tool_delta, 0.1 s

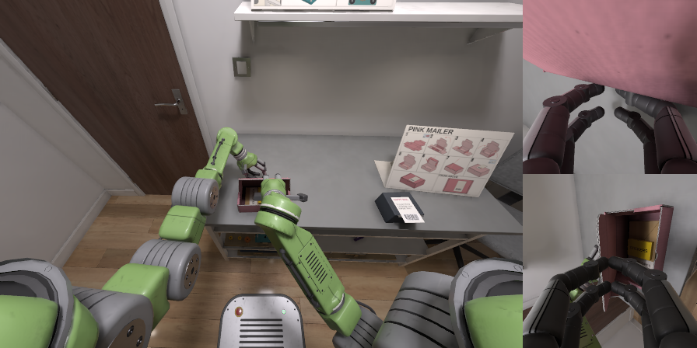R 33 479 347, 0 64 77, 0 77 -64, 0, tips 18 -8 146, 18 5 146, -18 8 145, -18 -5 146. L -5 656 539, 53 85 -5, -85 53 -3, 13, tips 18 14 147, 18 -15 146, -18 -14 146, -18 14 146. Base. Head 0 50. Camera 708, 0 77 64, 100 0 0

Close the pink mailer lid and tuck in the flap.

R502491510497499499500t500503499i500497498m500498499r500503499 L500500500t500500500i500500500m500500500r500500500 B500500500
